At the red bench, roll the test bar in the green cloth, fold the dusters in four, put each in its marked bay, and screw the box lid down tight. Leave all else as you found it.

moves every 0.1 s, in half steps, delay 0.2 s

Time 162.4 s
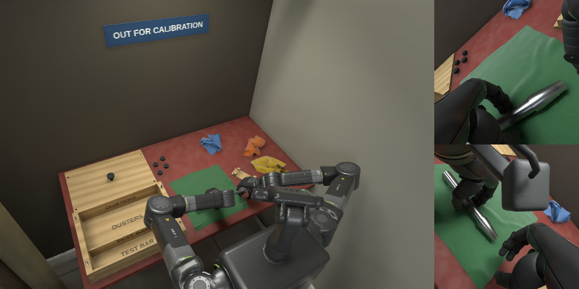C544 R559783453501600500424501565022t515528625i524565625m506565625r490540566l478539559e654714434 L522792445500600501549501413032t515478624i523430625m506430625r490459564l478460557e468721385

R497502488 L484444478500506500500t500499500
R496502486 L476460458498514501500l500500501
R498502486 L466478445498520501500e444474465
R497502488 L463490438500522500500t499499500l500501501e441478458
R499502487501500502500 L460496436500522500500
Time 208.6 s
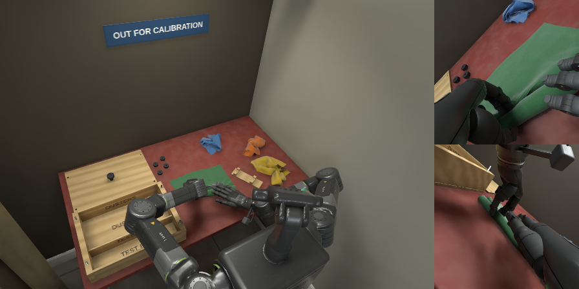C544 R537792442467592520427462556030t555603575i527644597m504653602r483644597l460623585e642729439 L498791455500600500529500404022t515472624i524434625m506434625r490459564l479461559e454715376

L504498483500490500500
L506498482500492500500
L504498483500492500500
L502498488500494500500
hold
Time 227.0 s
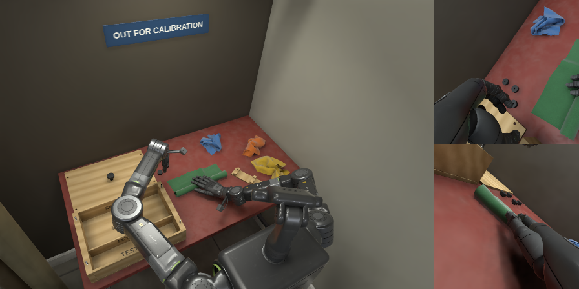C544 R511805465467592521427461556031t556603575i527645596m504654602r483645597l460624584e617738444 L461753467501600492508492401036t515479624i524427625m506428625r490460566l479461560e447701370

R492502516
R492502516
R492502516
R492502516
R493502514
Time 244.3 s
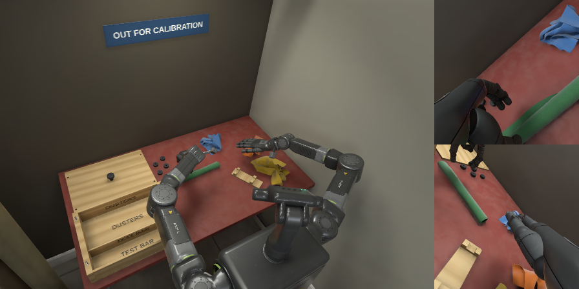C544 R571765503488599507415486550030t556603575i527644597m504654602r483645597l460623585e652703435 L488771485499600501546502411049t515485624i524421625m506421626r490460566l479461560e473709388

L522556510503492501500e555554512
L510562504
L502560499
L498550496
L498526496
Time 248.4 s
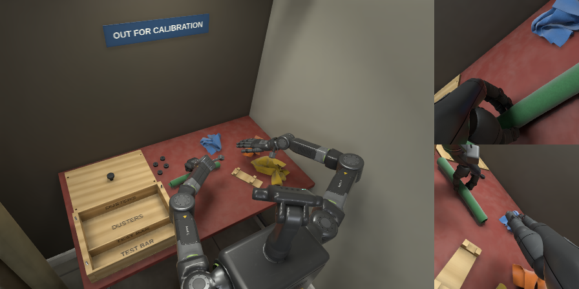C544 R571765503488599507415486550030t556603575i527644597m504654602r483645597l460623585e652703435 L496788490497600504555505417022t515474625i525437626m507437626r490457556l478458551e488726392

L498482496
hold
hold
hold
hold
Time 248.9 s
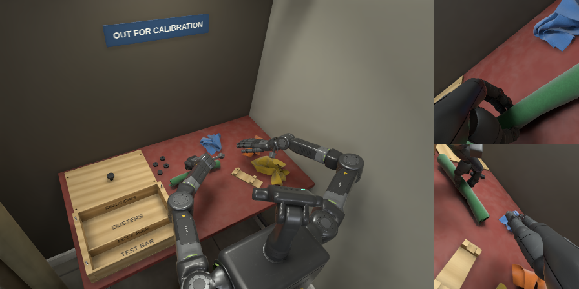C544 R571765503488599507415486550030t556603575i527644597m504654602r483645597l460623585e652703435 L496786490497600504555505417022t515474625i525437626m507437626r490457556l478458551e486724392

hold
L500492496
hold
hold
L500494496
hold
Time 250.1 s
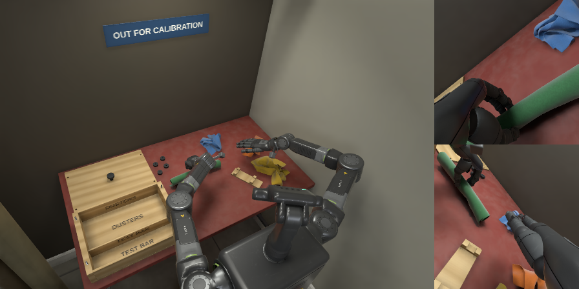C544 R571765503488599507415486550030t556603575i527644597m504654602r483645597l460623585e652703435 L497782489497600504555505417022t515474625i525437626m507437626r490457556l478458551e485723392

L502426484e479460496
L505426485e487464499
L502426484499502498500e487462499
L501428482e485464495
L495432474500502500500e477466492
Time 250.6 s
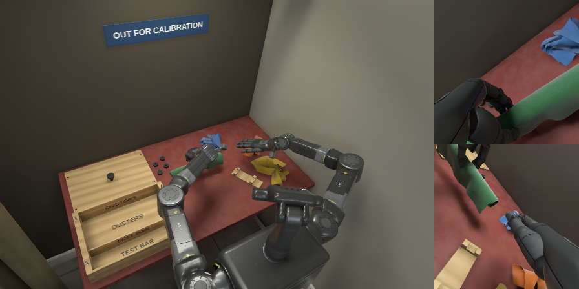C544 R571765503488599507415486550030t556603575i527644597m504654602r483645597l460623585e652703435 L497765486497600505554506416022t515474625i525437626m507437626r490457556l478458551e478713391

L491436467500502500500e467468483
L481448456500502500500e457476479
L474462448e450482473
L469476441499502498500e446484469
L465486439
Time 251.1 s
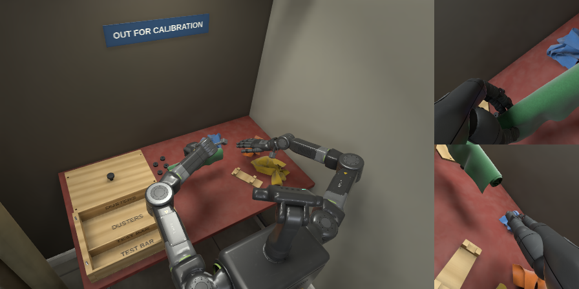C544 R571765503488599507415486550030t556603575i527644597m504654602r483645597l460623585e652703435 L495751478497600505553506415022t515474625i525437626m507437626r490457556l478458551e469705387

L464492439
L464494441
L466494440t503466487
L465494439
L464494439e454496452
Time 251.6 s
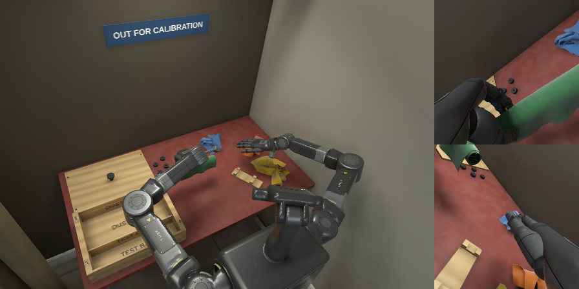C544 R571765503488599507415486550030t556603575i527644597m504654602r483645597l460623585e652703435 L486749464497600505552506415022t515474625i525437626m507437626r490457556l478458551e454703376

L464494439500502500500e459494454
L464494439e459494450
L464494439
L464494439
L466494440
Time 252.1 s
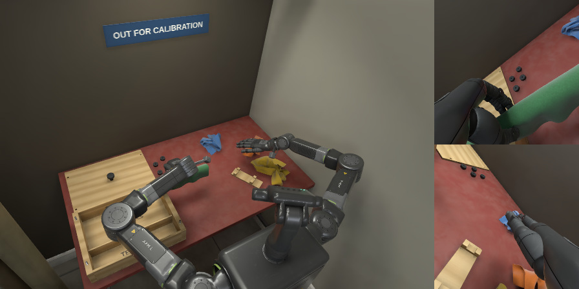C544 R571765503488599507415486550030t556603575i527644597m504654602r483645597l460623585e652703435 L477749449497600505551506414022t515474625i525437626m507437626r490457556l478458551e442703364

L466494440
L464494441
L464494439
L464494439497502499500e476494438
L464494439e477494434
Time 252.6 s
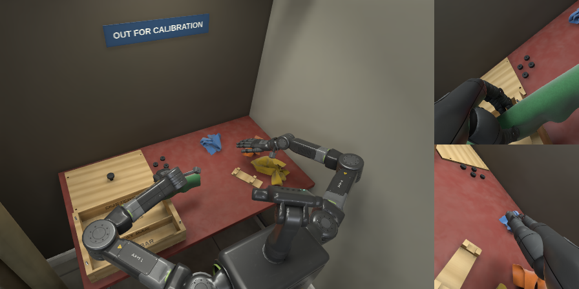C544 R571765503488599507415486550030t556603575i527644597m504654602r483645597l460623585e652703435 L468749434497600505551506414022t516474625i525437626m507437626r490457556l478458551e433704349

L464494441e478498431
Re499502503 L466496440e483502433
L466494440e486500430
L464494439
L464496439500502500500
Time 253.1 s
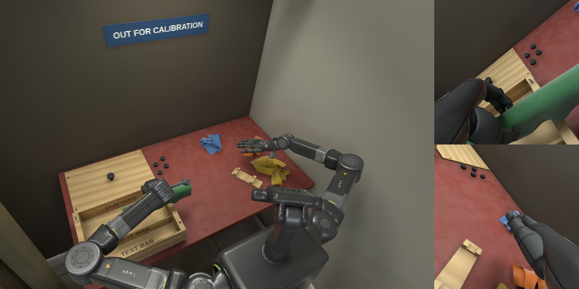C544 R571765503488599507415486550030t556603575i527644597m504654602r483645597l460623585e652703435 L459749419497600504550505414022t516474625i525437626m507437626r490457556l478458551e427704332

L464494441
L466494440
L466494440
L466494440
L466494440
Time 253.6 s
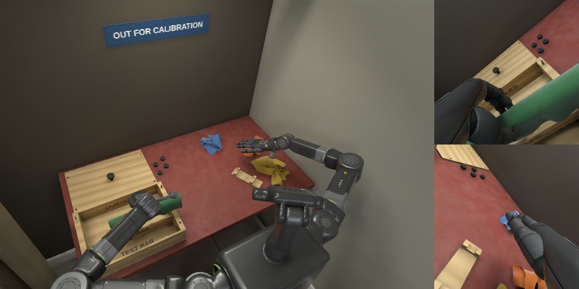C544 R571765502488599507415486550030t556603575i527644597m504654602r483645597l460623585e652702436 L449749404497600504550505413022t516474625i525437626m507437626r490457556l478458551e425705312

L468494444
L478494464
hold
hold
hold
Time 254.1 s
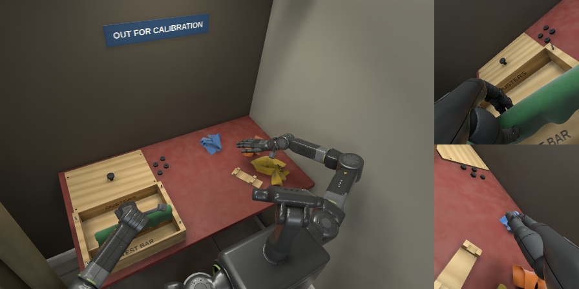C544 R571765502488599508415486550030t556603575i527644597m504654602r483645597l460623585e652702436 L442749392497600505550505413022t516474625i525437626m507437626r490457556l478458551e428706294

L502494499
hold
L504494498
hold
hold
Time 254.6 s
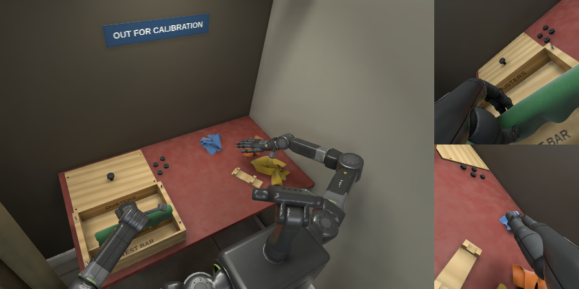C544 R571765502488599507415486550030t556603575i527644597m504654602r483645597l460623585e652702436 L442749392497600504550505413022t516474625i525437626m507437626r490457556l478458551e428706294

hold
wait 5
L499498498
L498516496
L495538493
L494550490
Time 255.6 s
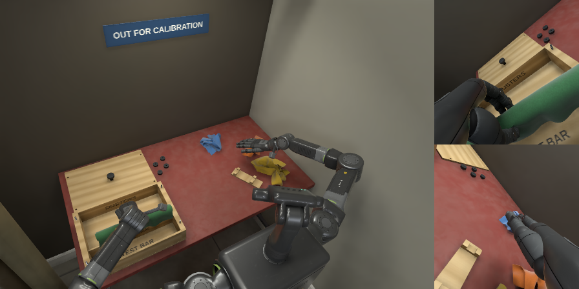C544 R571765502488599507415486550030t556603575i527644597m504654602r483645597l460623585e652702436 L442749392497600504550505413022t516474625i525437626m507437626r490457556l478458551e428706294

L494550490502500499500
L494548490
L494548490
L494548490
L494544492
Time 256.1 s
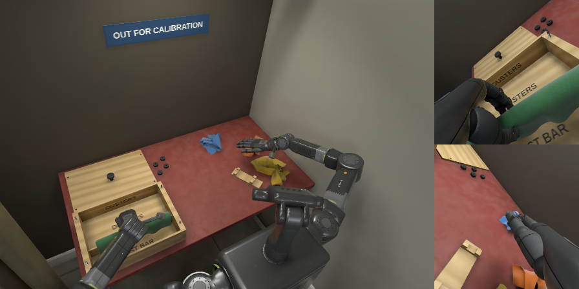C544 R571765502488599507415486550030t556603575i527644597m504654602r483645597l460623585e652702436 L441762391498600505550505413022t516474625i525437626m507437626r490457556l478458551e428709292

L498526494
hold
hold
hold
hold
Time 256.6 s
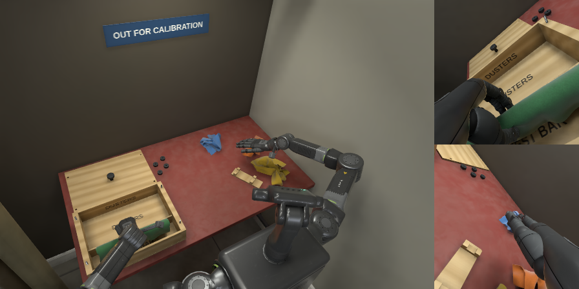C544 R571765502488599507415486550030t556603575i527644597m504654602r483645597l460623585e652702436 L439772389498600505550505413022t516474625i525437626m507437626r490457556l478458551e429711291

hold
hold
hold
L501498497
L502502499500498500500
L502506499
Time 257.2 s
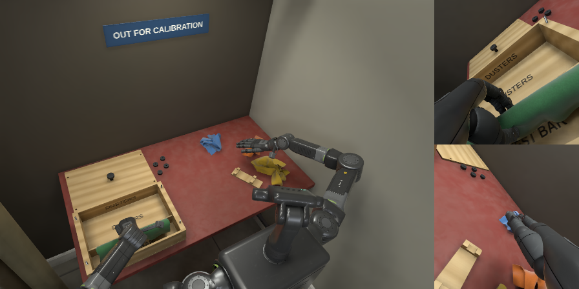C544 R571765502488599507415486550030t556603575i527644597m504654602r483645597l460623585e652702436 L439772389498600505550505413022t516474625i525437626m507437626r490457556l478458551e429711291

L502506499
L500506500
L502506499
L502506499
L503506497
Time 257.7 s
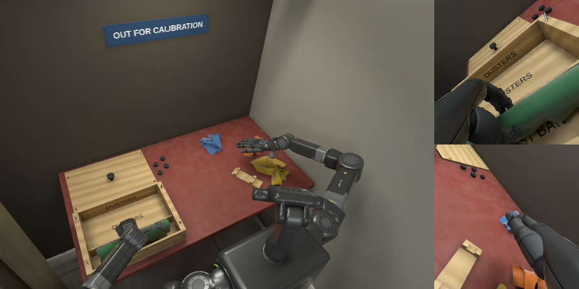C544 R571765502488599507415486550030t556603575i527644597m504654602r483645597l460623585e652702436 L439774389497600505551505414022t516474625i525437626m507437626r490457556l478458551e428712291

L503506497
L503506497
L503506497
L503506497
L504506494
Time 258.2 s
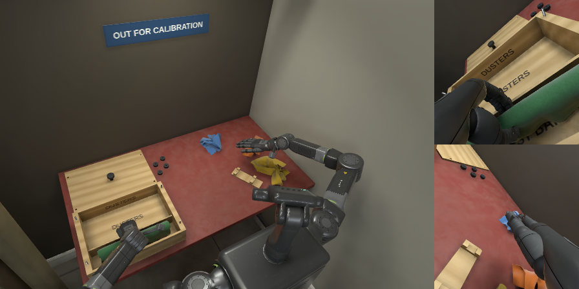C544 R571765502488599507415486550030t556603575i527644597m504654602r483645597l460623585e652702436 L440777389498600505551505414022t516474625i525437626m507437626r490457556l478458551e428712292

L504506494
L504504494
L505506496
L503506497
L503506497
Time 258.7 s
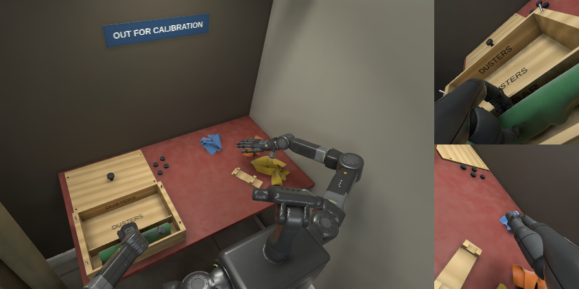C544 R571765502488599507415486550030t556603575i527644597m504654602r483645597l460623585e652702436 L440780388497600505551505414022t516474625i525437626m507437626r490457556l478458551e429713292

L502506495
L502508495
L503506497
L503506497
L500492500
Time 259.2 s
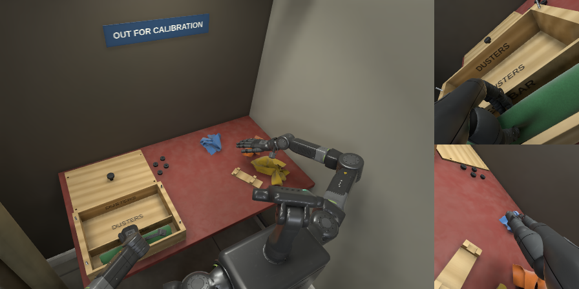C544 R571765502488599507415486550030t556603575i527644597m504654602r483645597l460623585e652702436 L441783387497600505551505414022t516474625i525437626m507438626r490457556l478458551e429714291

hold
hold
hold
hold
hold
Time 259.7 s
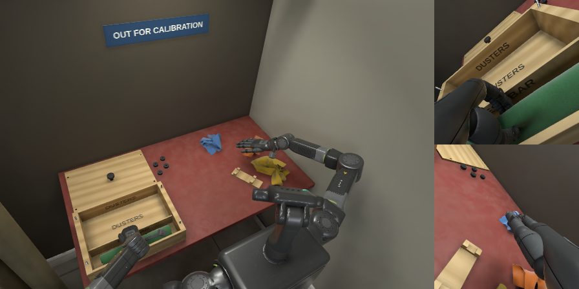C544 R571765502488599507415486550030t556603575i527644597m504654602r483645597l460623585e652702436 L441783387497600505551505414022t516474625i525437626m507438626r490457556l478458551e429714291

hold
L502496499
L503496497
L505498496
L504498494
hold
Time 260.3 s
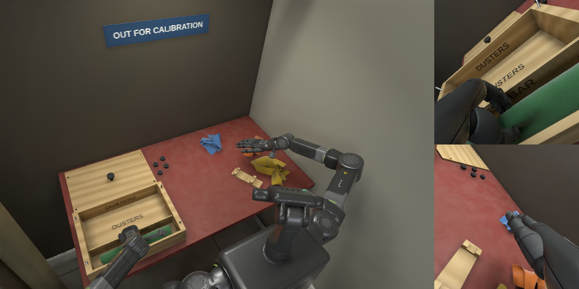C544 R571765502488599507415486550030t556603575i527644597m504654602r483645597l460623585e652702436 L441783387497600505550506414022t516474625i525437626m507438626r490457556l478458551e429714291

L501496497
hold
hold
hold
L502498499t502469489i497514495m499515493r500500501
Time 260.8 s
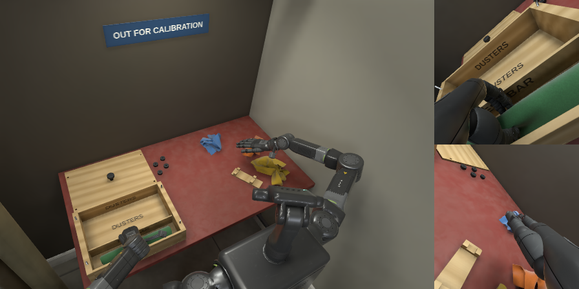C544 R571765502488599507415486550030t556603575i527644597m504654602r483645597l460623585e652702436 L441784386497600505551505414022t516474625i525437626m507438626r490457556l478458551e429714291

Lt501481494i498507497m499507496r500502503l500501501
Lt499495498i499498499m499498498r500501505l500501504
Lt499500499i500496500m500495499r500502505l501502505
Li500496500m500495499r500501504
Lm500495500r500500502l500501502
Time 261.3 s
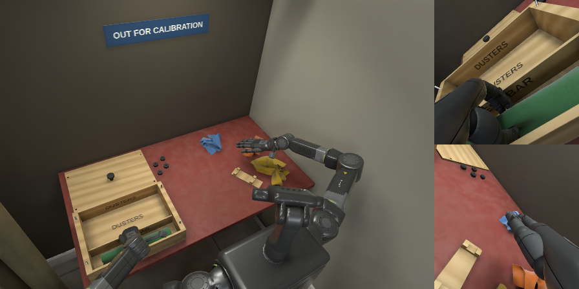C544 R571765502488599507415486550030t556603575i527644597m504654602r483645597l460623585e652702436 L442784386498600505550505414024t516474625i524435625m506436625r490458560l478459554e429714291

Lm500494500r500500502l500500502
Li499500500m500493501r500500502
L499500498i500501500m500494501r500500502l500500502
Lm500494501r500500502
Lm500493501
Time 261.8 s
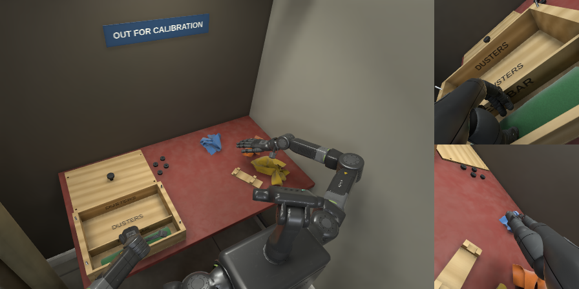C544 R571765502488599508415486550030t556603575i527644597m504654602r483645597l460623585e652702436 L442783386497600505551505414025t515473624i523432625m506434624r490459564l478460558e429714291

Lt499502500l501500501
Lt499503500
Lm500493502
Lt499504500m500492502
L497500499500500500500t499505500
